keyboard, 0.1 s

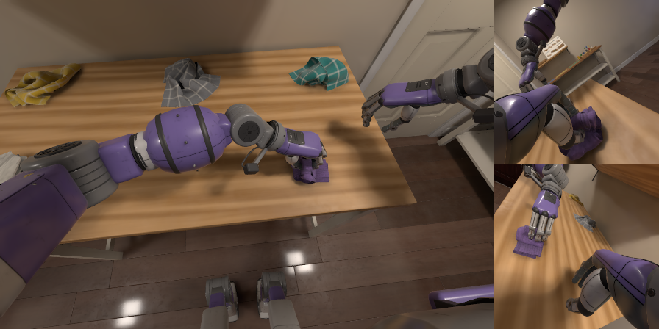R 335 418 329, 0 100 -1, -87 0 49, 29, tips 15 25 124, 21 69 125, 4 69 125, -12 70 121. L 155 469 236, 33 95 0, -95 33 -1, 12, tips 15 -32 123, 21 -59 125, 4 -59 125, -13 -57 122. Base. Head -6 63. Camera 1300, 0 89 45, 100 0 0

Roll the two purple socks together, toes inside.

L> a1 l1 x12 ring 0 1 0
